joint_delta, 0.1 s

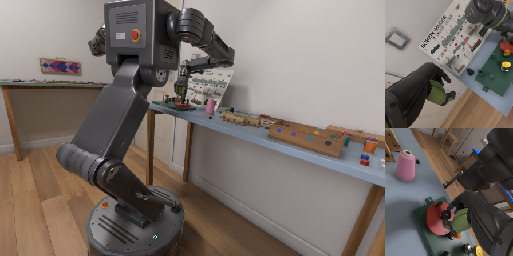R joints 78 11 -97 89 110 -99 -118, 332 -29 865, 1 -1 -100, -96 -30 -1, 13, tips 13 27 124, 15 67 125, 7 44 71, -10 40 63, -21 39 57. L joints 54 69 -41 117 84 -71 2, 444 262 1014, 1 0 -100, -77 64 0, 13, tips 15 -27 124, 15 -67 125, 6 -44 74, -10 -41 66, -21 -40 60. Torso joints 425. Base. Camera -595 -603 1005, 85 45 -28, 49 -87 9

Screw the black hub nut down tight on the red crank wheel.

R491527516511509534564487t503507498i501492498m500500498r500500498l500501498 L500500500500500500500499i500500500m500500500r500500500l500500499 B500500500
